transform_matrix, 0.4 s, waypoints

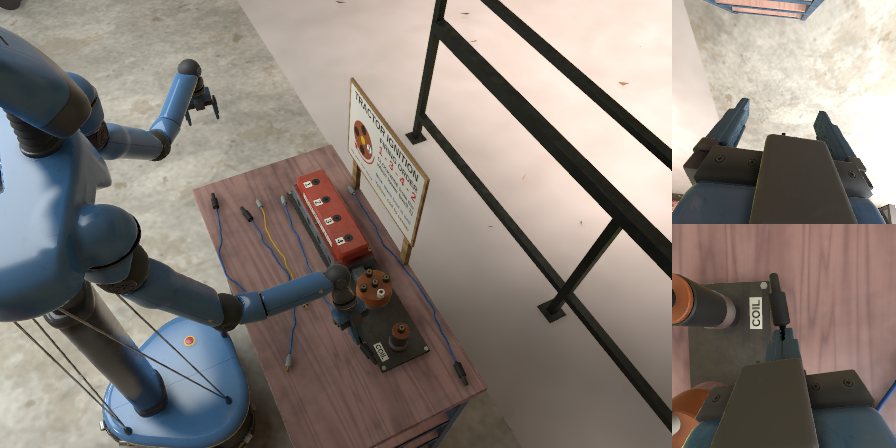R 578 -364 865, 7 -50 -86, -99 -15 0, 5. L 432 646 953, 2 2 -100, -99 11 -2, 94. Base. Camera 226 -909 2319, 26 53 -81, 90 -43 1
right matrix: 0.127 -0.989 0.074 0.578 -0.851 -0.147 -0.504 -0.364 0.509 0.001 -0.861 0.865; gripper: 0.005
left matrix: -0.109 -0.994 0.024 0.432 -0.994 0.110 0.020 0.646 -0.023 -0.022 -0.999 0.953; gripper: 0.094
base: 0.000 0.000 0.000

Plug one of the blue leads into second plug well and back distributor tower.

right matrix: 0.239 -0.942 0.236 0.572 -0.764 -0.332 -0.553 -0.435 0.599 -0.048 -0.799 0.986; gripper: 0.000
left matrix: -0.109 -0.994 0.025 0.432 -0.994 0.110 0.021 0.645 -0.023 -0.022 -0.999 0.953
